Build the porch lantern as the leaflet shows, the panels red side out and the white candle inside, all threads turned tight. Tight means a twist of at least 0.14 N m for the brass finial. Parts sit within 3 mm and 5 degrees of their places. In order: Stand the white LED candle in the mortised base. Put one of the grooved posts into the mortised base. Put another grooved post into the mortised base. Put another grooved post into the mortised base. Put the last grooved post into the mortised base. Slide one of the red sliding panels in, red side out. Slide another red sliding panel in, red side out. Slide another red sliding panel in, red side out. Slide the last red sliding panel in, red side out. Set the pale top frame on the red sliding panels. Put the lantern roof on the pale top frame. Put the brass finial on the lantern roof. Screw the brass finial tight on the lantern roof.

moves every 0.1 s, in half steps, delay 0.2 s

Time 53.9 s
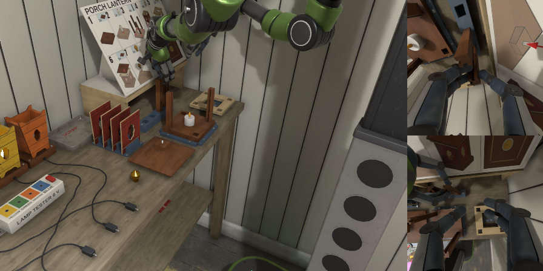C534 R497606554462591518543500590031t500475645i512524647m488524647e581564494 L472627542517596523433494574011t500514646i512488647m488485648e508541443

Li500505500
Lt500491497i500505498m500508498
Lt500484493i500509495m500514495
Lt500484493i500509495m500514495
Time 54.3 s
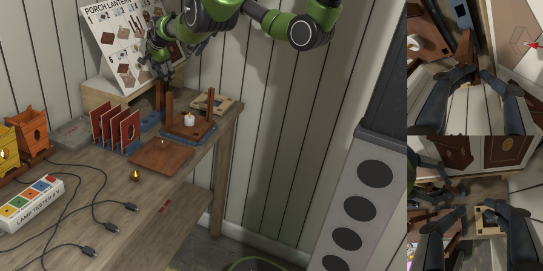C534 R497606554462591518543500590031t500475645i512524647m488524647e581564494 L472627542517596523433494574010t500516646i512494647m488485647e508541443

Lt500487494
L502490498t500486494m500515494
L500480498i500509495
L500462498
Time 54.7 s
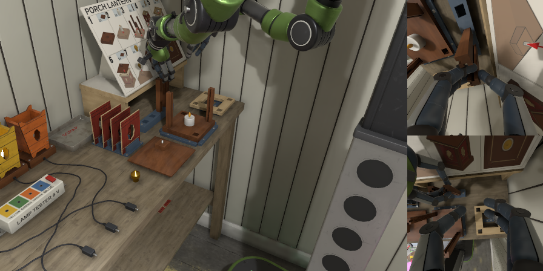C534 R497606554462591518543500590031t500475645i512524647m488524647e581564494 L472627542517596523433494574006t500513644i512495646m488486647e508541443

L500442496t500485494i500510495
L502440496m500516494
L502458496t500485493
Lm500518493
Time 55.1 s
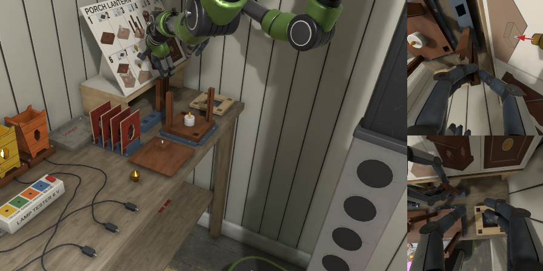C534 R497606554462591518543500590031t500475645i512524647m488524647e581564494 L472621542517596523433494574005t500513644i512495645m488486647e509544439

L502494496t500485493i500511495m500518492
Lm500519491
Li500511494m500520491
L505498493t500484493i500512494
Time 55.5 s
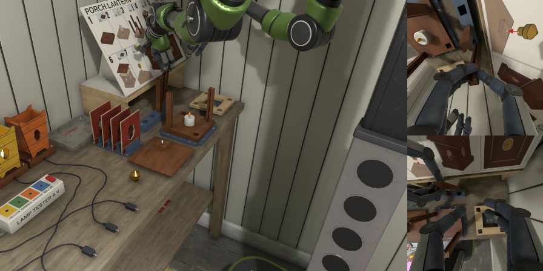C534 R497606554462591518543500590031t500475645i512524647m488524647e581564494 L472617542517596523433494574004t500512644i512495646m488485647e510545439

L525500473504500500500
L551500450510502499500m500521491
L570502429514504498500m500521490
L578502425514504498500
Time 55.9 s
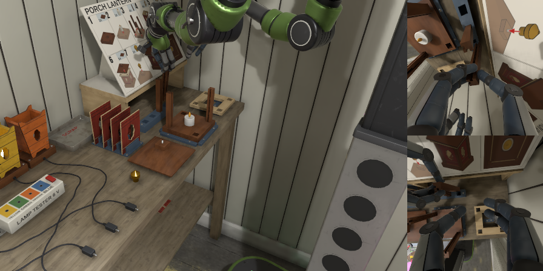C534 R497606554462591518543500590031t500475645i512524647m488524647e581564494 L474617540517596524433493574004t500512644i512495646m488485647e512550433

L572506427514504498500
L565510436512504499500
L554510447510504497500
L544510459508502497500
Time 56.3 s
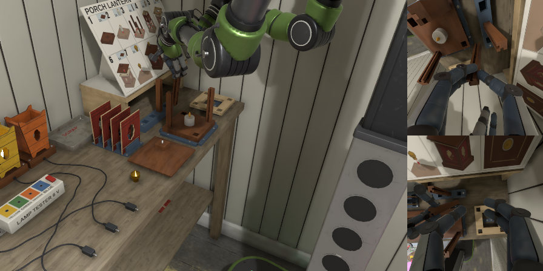C534 R497606554462591518543500590031t500475645i512524647m488524647e581564494 L486618528518593531435488575004t500512644i512495646m488485647e521560416

L527506473
L514504484
hold
hold
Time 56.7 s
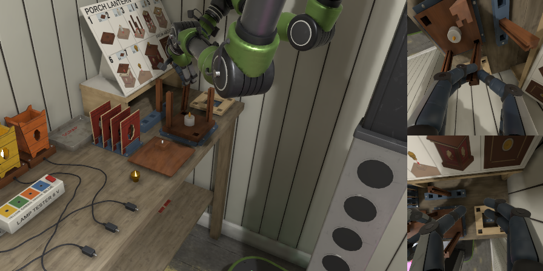C534 R497606554462591518543500590031t500475645i512524647m488524647e581564494 L493620522519592535436485575004t500512644i512495646m488485647e525563408

hold
hold
Lm500522489
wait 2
L494504501
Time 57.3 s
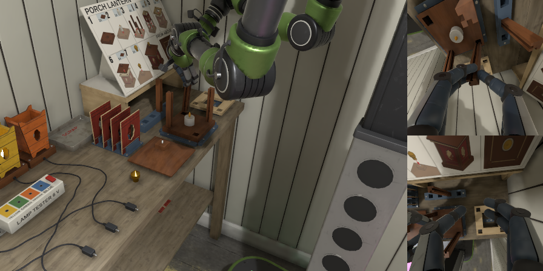C534 R497606554462591518543500590031t500475645i512524647m488524647e581564494 L493620521520592535436486575004t500512644i512495646m488486647e525563408

L489508505
L489512505500502500500
L494510503
L501508494
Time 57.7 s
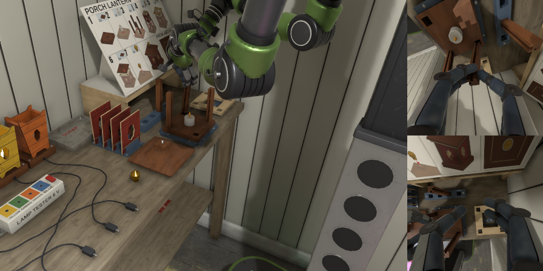C534 R497606554462591518543500590031t500475645i512524647m488524647e581564494 L492621522520592535436486575004t500512644i512495646m488486647e524562410

L505504487
L506500483
L506500485498500500500
L502500498492500497500
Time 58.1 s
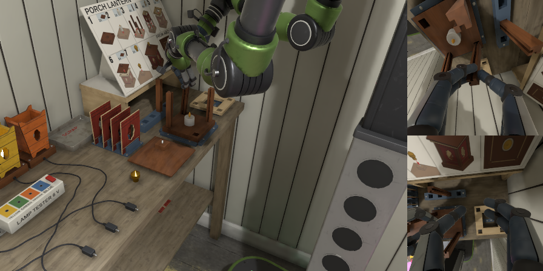C534 R497606554462591518543500590031t500475645i512524647m488524647e581564494 L492622522520592534436486576004t500512644i512495646m488486647e524563409

L496500515483500494500
L491500525479500492500
L489500529477500493500
L490500531477500493500i500507497m500523488
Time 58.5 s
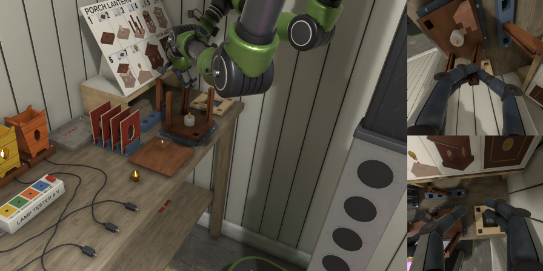C534 R497606554462591518543500590031t500475645i512524647m488524647e581564494 L492622522522593529436491576004t500512644i512497645m488486647e522561414

L489502529477500493500
L492510521483500494500
L497518512
L500526502i500505497m500523488
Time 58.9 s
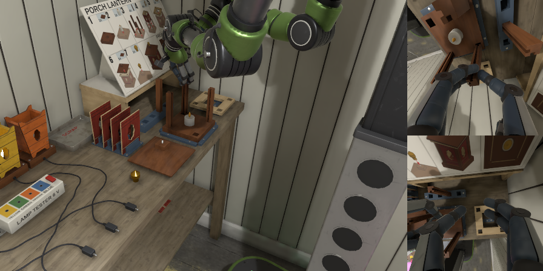C534 R497606554462591518543500590031t500475645i512524647m488524647e581564494 L490622527526595517436504577003t500512644i512498644m488486647e518555426

L502532496
L503532494t500485494i500504499m500522490
hold
Lt500484492i500507496m500519493
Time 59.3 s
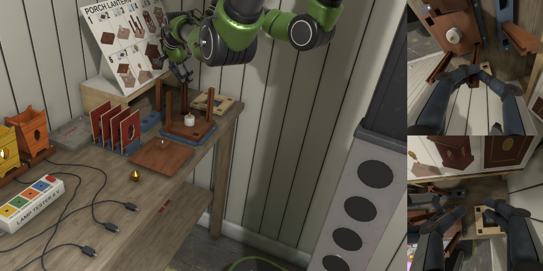C534 R497606554462591518543500590031t500475645i512524647m488524647e581564494 L489624529527595515436506576001t500511643i512500643m488485646e517554428

hold
Lt500485493i500504497
Lt500487495m500523492
L503506494
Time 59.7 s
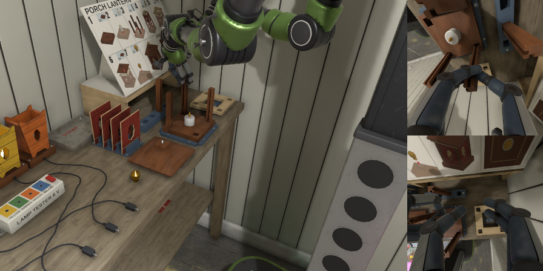C534 R497606554462591518543500590031t500475645i512524647m488524647e581564494 L489625529527595515436506576000t500508642i512503641m488482647e517554429

L503494492
L507486487506498503500
L513486476517494506500
L518486464527490509500t500489495i500502499m500522491
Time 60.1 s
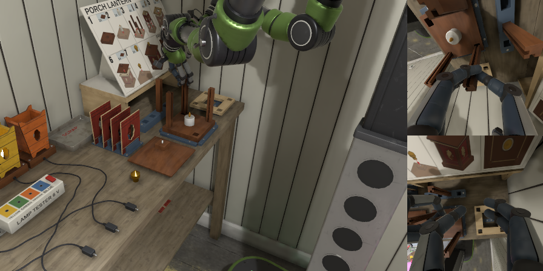C534 R497606554462591518543500590031t500475645i512524647m488524647e581564494 L489624528527595515436506576000t500508643i512503641m488482648e517555427

L521490455534488512500t500492497i500501500m500520492
L519492459531490510500t500490496i500502499m500522491
L513496474t500488494i500504498m500523490
Lt500487494m500524490
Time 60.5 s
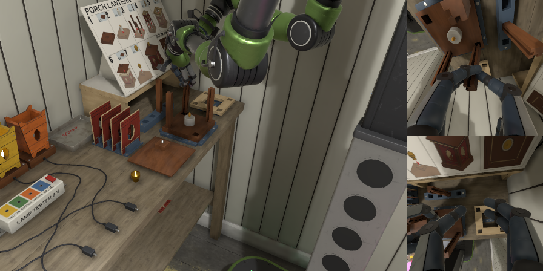C534 R497606554462591518543500590031t500475645i512524647m488524647e581564494 L492622523520593532431490572000t500509643i512503642m488483648e524562412

Lt500492497i500501500m500520492
Lt500493497i500499500m500519492
hold
L500498496
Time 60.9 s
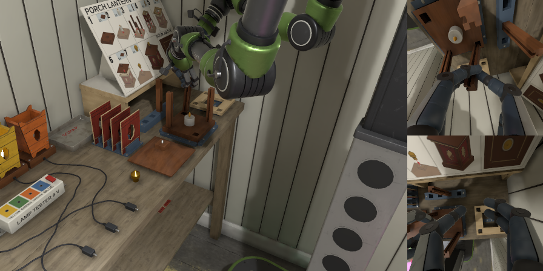C534 R496606554462591518543500590031t500475645i512524647m488524647e581564494 L493622522519592536431486571000t500509643i512503642m488483648e525563409

L496502498
L488508503498502502500
L489512507
L493510505
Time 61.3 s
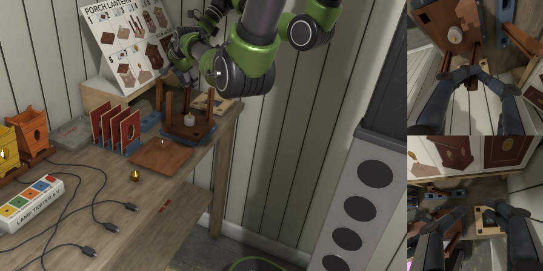C534 R497606554462591518543500590031t500475645i512524647m488524647e581564494 L492623522518592536431486571000t500509643i512502642m488483648e525562410

L500506496
L505502489500500500500
L506500483
L506500485498500498500
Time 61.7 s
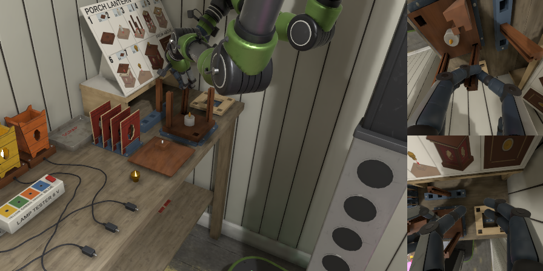C534 R496606554462591518543500590031t500475645i512524647m488524647e581564494 L491625523518592535432487572000t500509643i512502642m488483648e524562411

L502500496492500497500
L495500511485500494500
L491500523479500492500
L489500529477500491500
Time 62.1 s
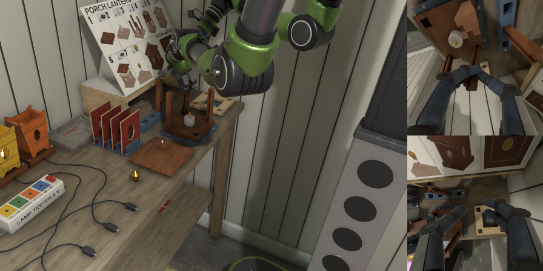C534 R497606554462591518543500590031t500475645i512524647m488524647e581564494 L491625522520593531431490572000t500509643i512502642m488483648e524562412

L489500529477500491500
L491500527479500492500t500492497i500501500m500520491
L494504519485500496500t500490496i500503499m500522490
L497510512492500497500t500492497i500501500m500520491
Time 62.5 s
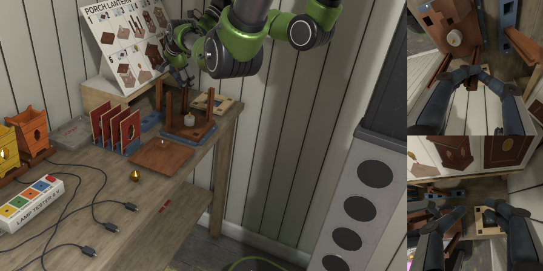C534 R497606554462591518543500590031t500475645i512524647m488524647e581564494 L490626527524595518431504573000t500509643i512502642m488483648e519556424

L498518504t500493497m500519492
L500520500
L500514498
hold
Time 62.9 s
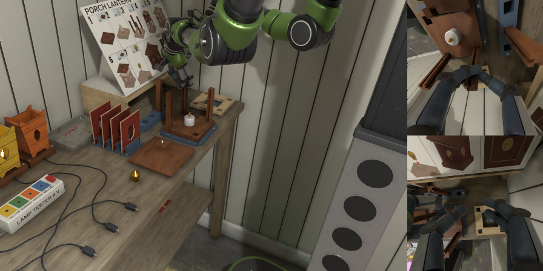C534 R497606554462591518543500590031t500475645i512524647m488524647e581564494 L489628529526596514431507572000t500510643i512503642m488483648e517553429

hold
hold
R495500493506484497500 Lt500494498m500515494
R489502489509468495500 Lt500498499m500505498
R484504486511456495500 L500498498t500501500i500499500m500499500
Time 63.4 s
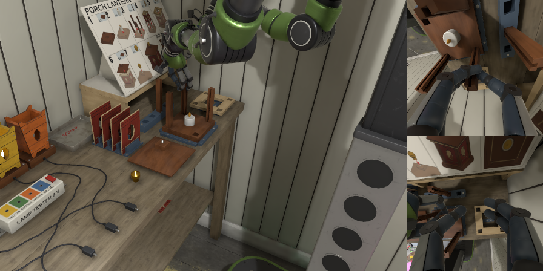C534 R497606554462591518543500590031t500475645i512524647m488524647e581564494 L489629529526596515431507572000t500510643i512503642m488483648e517553429

R484504486511454495500 Lt500502500i500498500m500498500
R482504486513452494500 Lt500504500i500496500m500497499
R482504484513452494500 L502494496t500505500i500495500m500497499
R482504484516454496500 L502478496t500513501i500483503m500490499
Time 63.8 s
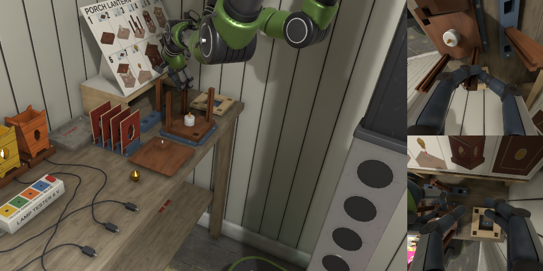C534 R494607552460591515520493598031t500475645i512524647m488524647e577562497 L489629529526596515431507572003t500512644i512502642m488480648e517553429

R482504482518456498500 L501460492t500511502i500478504m500493500
R482504482522456501500 L499442472i500480504m500497500
R484504482525458503500 L495434442t500504501m500501500
R484504482527458503500 L491444406i500494501
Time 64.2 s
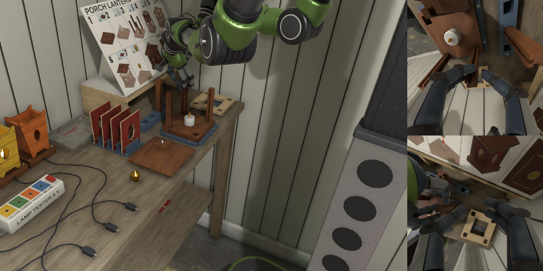C534 R491608550459590512492483598031t500475645i512524647m488524647e573561499 L489625529526596515431507572027t500523645i512484645m488473647e518555427

R484504482527458503500 L488456383
R484502482527458503500 L487466369
R484504484526458501500 L486470365i500499500
R484504486524458501500 L487472369
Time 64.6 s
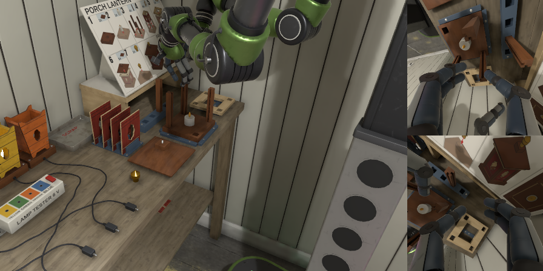C534 R487609548454587515469468590031t500475645i512524647m488524647e572561497 L487616513525596515431507572033t500526645i512476646m488474647e522562411

R484504486524458499500 L487476375
R484504486524458497500 L490478392
R484504486524456495500 L492482412
R484502488521456493500 L496488444
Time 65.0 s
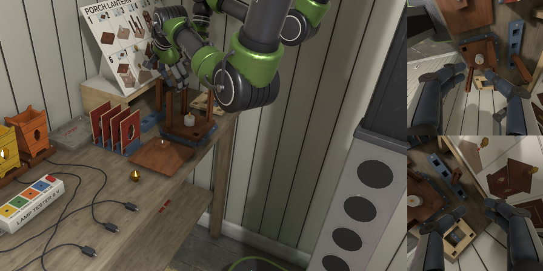C534 R484610545450585515448456573031t500475645i512524647m488524647e571561496 L484612492525596515431507572034t500526645i512475646m488474647e528566395

R484502488521456493500
R486504487521456492500
R486504487519456492500
R486502487517456490500
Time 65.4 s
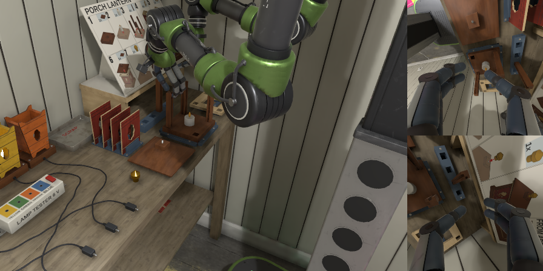C534 R482611543449585513430450551031t500475645i512524647m488524647e568560495 L483610483526595515431507572034t500526645i512475646m488474647e530566391

R484502488517456488500
R484504488516456486500
R484502486516456484500
R484502488514456482500
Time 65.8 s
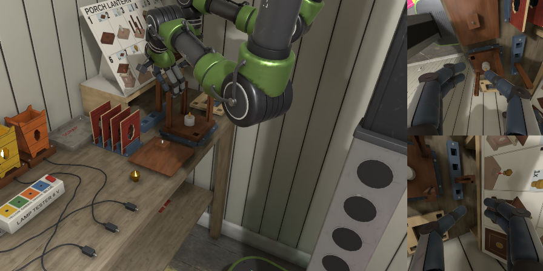C534 R479612541452587509417451525031t500475645i512524647m488524647e564559495 L483610483526596515431507572034t500526645i512475646m488474647e530566391

R484502486512456482500
R482502488512458481500
R482504486510458479500
R482502486509458475500
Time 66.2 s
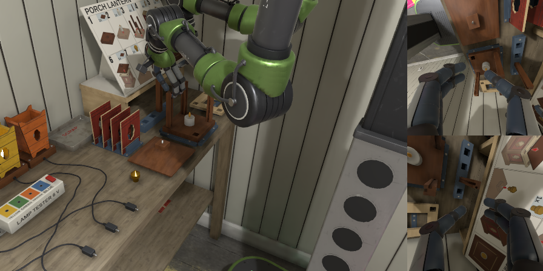C534 R476613539459591504409459498031t500475645i512524647m488524647e558556496 L483610483526596515431507572034t500526645i512475646m488474647e530566391

R482502486507458473500
R482502486507460473500
R480502486507460477500
R482504486508458483500
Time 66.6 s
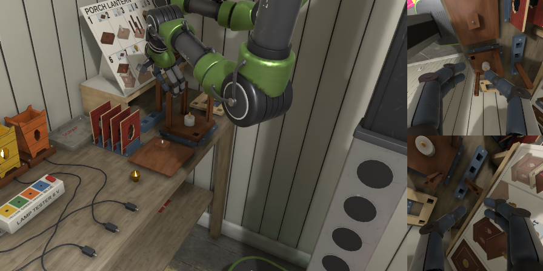C534 R473614537472596499407473474031t500475645i512524647m488524647e550552497 L483610483526596515431507572034t500526645i512475646m488474647e530566391

R484504486511456489500
R488504487511460493500
R488502487509464495500
R489500489508470497500
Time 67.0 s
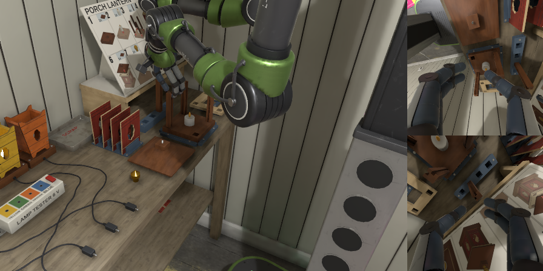C534 R470615535483598499415485450031t500475645i512524647m488524647e545549495 L483610483526596515431507572034t500526645i512475646m488474647e530566391

R491500491508472497500
R493500493
R500500496504490500500
hold
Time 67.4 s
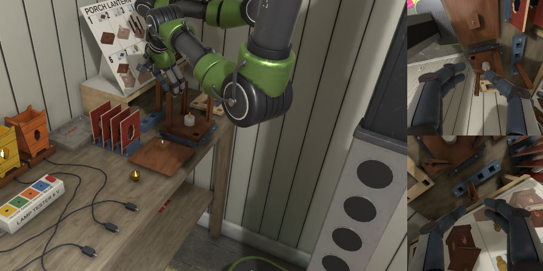C534 R468615533485599501425489435031t500475645i512524647m488524647e544549493 L483610483526596515431507572034t500526645i512475646m488474647e530566391

hold
hold
R502524500
R502548500
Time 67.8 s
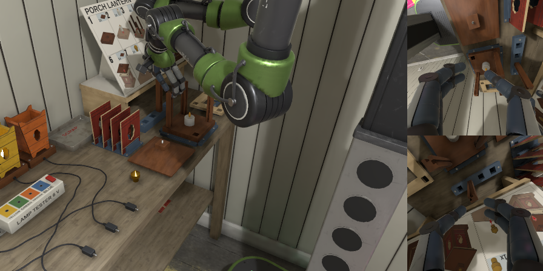C534 R468615533485599501427490433031t500475645i512524647m488524647e545550493 L483610483526596515431507572034t500526645i512475646m488474647e530566391

R502562500
R502556500
R502536500
hold
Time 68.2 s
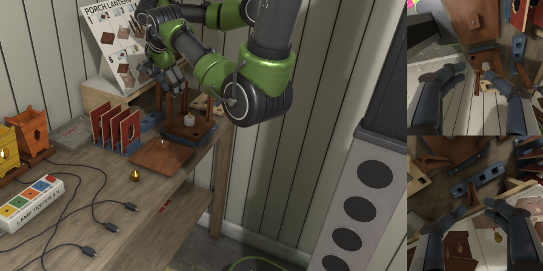C534 R467623533486599501427490433031t500475645i512524647m488524647e543548494 L483610483526596515431507572034t500526645i512475646m488474647e530566391

hold
hold
Rt500503500i500496500m500496500
Rt500504500i500495500m500495500
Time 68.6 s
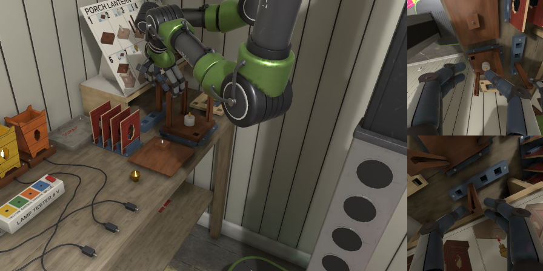C534 R467626533485599501427490433031t500475645i512524647m488524647e542548494 L483610483526596515431507572034t500526645i512475646m488474647e530566391

Rt500504500i500495500m500495500
Rt500504500i500495500m500495500
Rt500504500i500495500m500495500
Rt500504500i500495500m500495500
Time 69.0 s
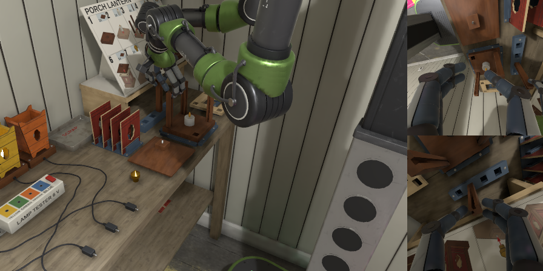C534 R468626533485599501427490433023t500479645i512519647m488519647e542548494 L483610483526596515431507572034t500526645i512475646m488474647e530566391

Rt500504500i500495500m500495500
Rt500504500i500495500m500495500
Rt500502500i500499500m500495500
Rt500499500m500495500
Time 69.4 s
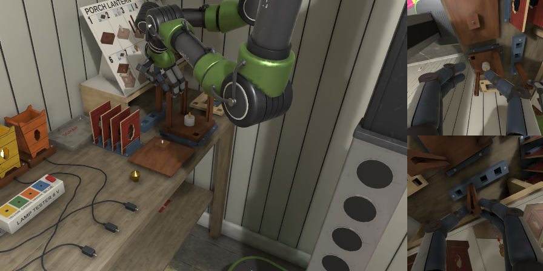C534 R467626533485599501427490433013t500483645i512514647m488513647e542548494 L483610483526596515431507572034t500526645i512475646m488474647e530566391

Rm500495500
Rm500495500
Rt500504499i500496499m500498499
Rt500512495i500490496m500493496
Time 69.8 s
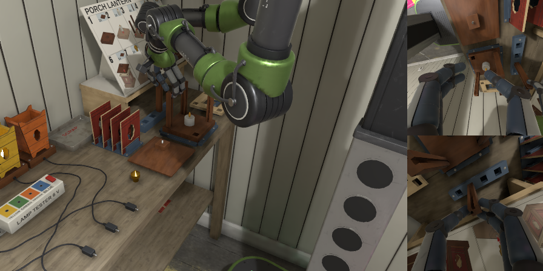C534 R468626533485599501427490433011t500483645i512514647m488508647e542548494 L483610483526596515431507572034t500526645i512475646m488474647e530566391

Rt500519491i500484493m500488493
Rt500519491i500482492m500488494
R502496500i500481491m500492496
R502486500t500516493i500480491m500496498
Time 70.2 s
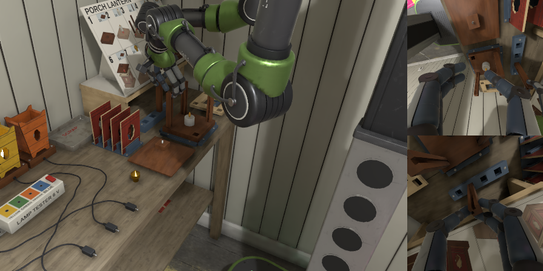C534 R467627533485599501427490433002t500487643i512514647m488500643e542548494 L483610483526596515431507572034t500526645i512475646m488474647e530566391

R502474500
R502452500
R502438500
R504448500
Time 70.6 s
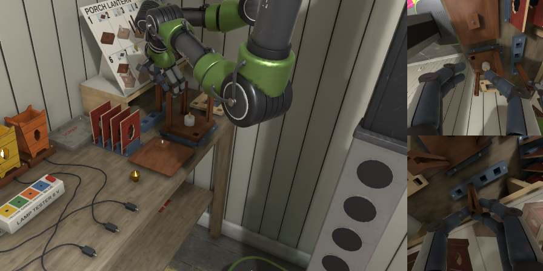C534 R467624534485599501427490433001t500488643i512514647m488499642e543549494 L483610483526596515431507572034t500526645i512475646m488474647e530566391

R504470498
hold
hold
hold
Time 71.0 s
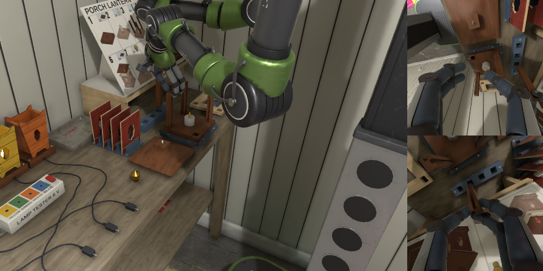C534 R468616533485599501427490433001t500488643i512514647m488499642e545549493 L483610483526596515431507572034t500526645i512475646m488474647e530566391

R514488484502486500500 L491498471504486502500
R529478469504470498500i500479490 L479498444508470503500
R541472453504458498500 L473498423511458505500
R544468449506456497500 L470498419511456505500
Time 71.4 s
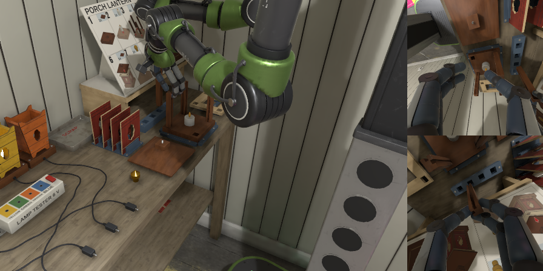C534 R468616533485599501429490430001t500488643i512514647m488499642e548552491 L482610481525595517429506570034t500526645i512475646m488474647e532566387

R546470448505456495500 L473498425510460503500
R544474449505454495500 L475500438508466503500
R543476451505454495500 L483500462504478502500
R543478451505454495500 L492500483502488502500
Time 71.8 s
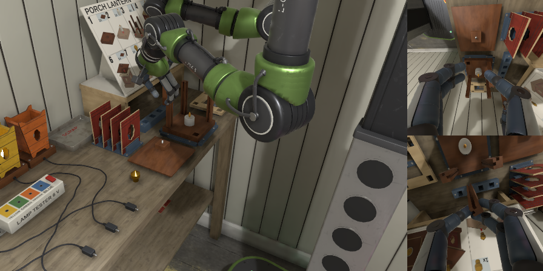C534 R476610524487599501450494414001t500488643i512514647m488499642e559558485 L477609468518594528414501550034t500526645i512475646m488474647e540566378

R545478451505456495500
R546480448505456495500
R548482446505456495500
R548486444505454495500
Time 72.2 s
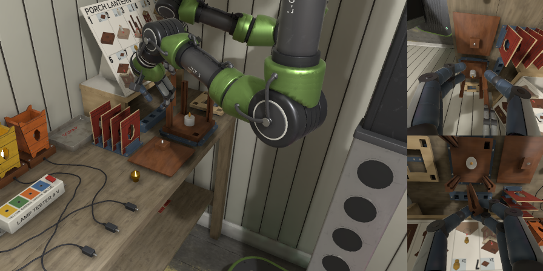C534 R483607515490599501475498403001t500488643i512514647m488499642e570563481 L475610465515594531410500543034t500526645i512475646m488474647e541566377

R546490444505454495500
R544496445505454495500
R542502445506456497500t500515494i500478490m500497499
R544508445504456498500
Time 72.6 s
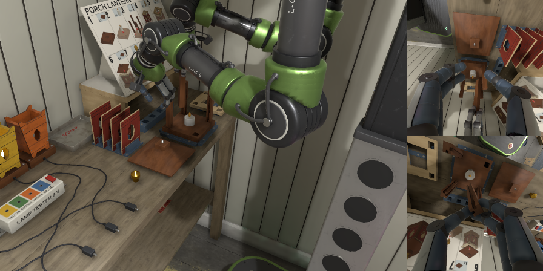C534 R490605506492600502502502400001t500488643i512514647m488499642e581565477 L475610464515594531410500543034t500526645i512475646m488474647e541566377

R542514445504456496500
R540522445505454495500
R536530447505454495500
R533538452506456497500
